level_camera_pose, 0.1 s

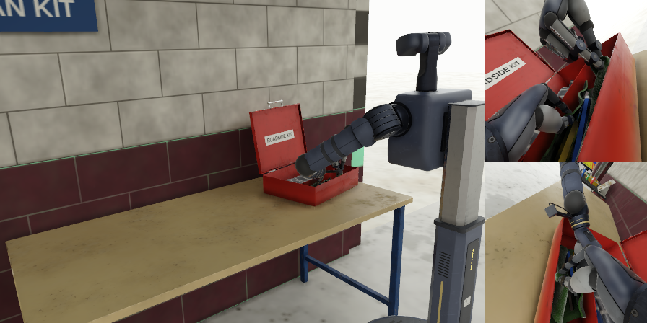R 473 582 1932, 4 99 -9, -86 -1 -51, 0, tips 15 41 125, 22 55 126, 7 45 63, -10 43 56, -22 42 51. L 366 644 1950, 5 88 48, -10 48 -87, 0, tips 16 -38 125, 17 -54 126, 7 -45 63, -10 -41 56, -22 -41 51. Base. Camera 697, -1 25 97, 100 4 0
R618646733504599491414499449000t500500500i500500500m500500500r500500500l500500500 L592661737505588548490548413000t500500500i500500500m500500500r500500500l500500500 B500500500

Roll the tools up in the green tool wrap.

R619646733503599490414497449000t501519492i498481492 L592660737505588548489548413000t501480492i503521491r500499499
